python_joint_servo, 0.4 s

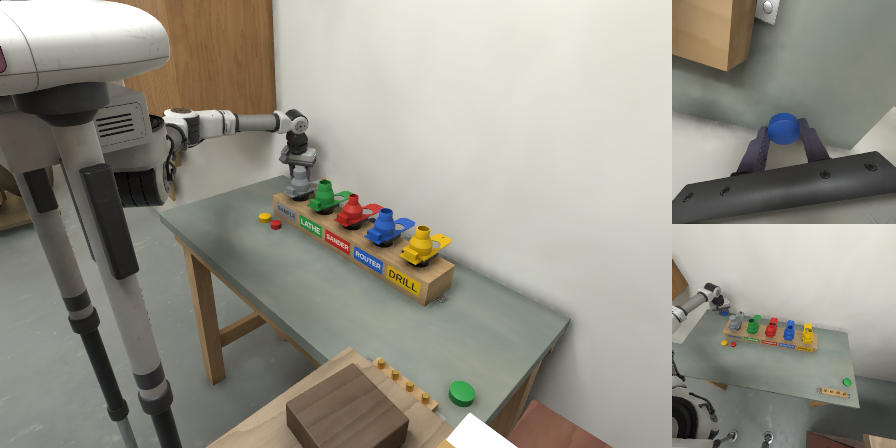R joints -51 89 96 69 97 75 135, 889 200 56, 19 9 -98, -43 90 0, 40. Torso joints 640. Base. Camera -78 -742 640, 68 54 -49, 64 -77 3
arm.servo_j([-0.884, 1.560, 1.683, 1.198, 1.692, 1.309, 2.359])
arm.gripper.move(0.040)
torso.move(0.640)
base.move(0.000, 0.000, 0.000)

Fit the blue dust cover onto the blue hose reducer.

arm.servo_j([-0.892, 1.687, 1.617, 1.442, 1.629, 1.426, 2.138])
arm.gripper.move(0.030)
